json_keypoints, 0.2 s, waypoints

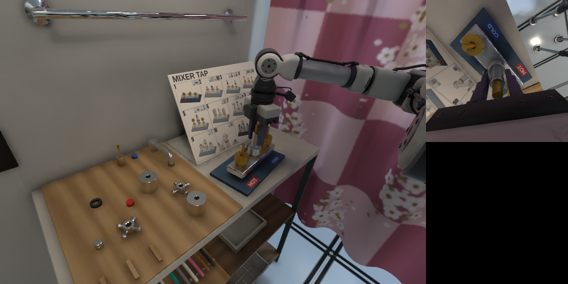R 634 -90 112, -2 -1 -100, -99 14 1, 36. Base. Camera 232 351 451, 70 -49 -53, -54 -84 5
{"arm": {"points": [635.8, -88.8, 232.0, 661.4, -93.8, 111.6, 606.5, -85.8, 112.4]}, "base": [0.0, 0.0, 0.000]}

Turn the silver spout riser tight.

{"arm": {"points": [634.8, -89.0, 232.0, 659.9, -80.3, 111.8, 607.6, -99.1, 112.3]}}
